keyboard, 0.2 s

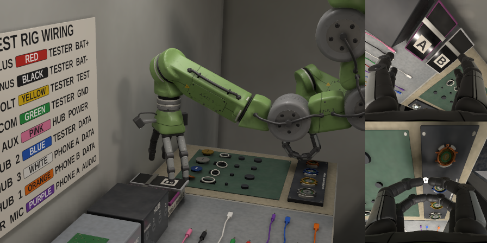R 378 564 1501, -5 99 -13, 96 2 -28, 7, tips 18 -11 131, 18 11 131, -18 7 130, -18 -6 129. L -27 479 1218, 0 100 1, -37 -1 93, 126, tips 18 74 147, 18 -74 147, -18 -74 147, -18 74 147. Base. Camera 1412, 1 29 96, 100 -2 0

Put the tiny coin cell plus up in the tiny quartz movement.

R> d27 f6 w13 x7
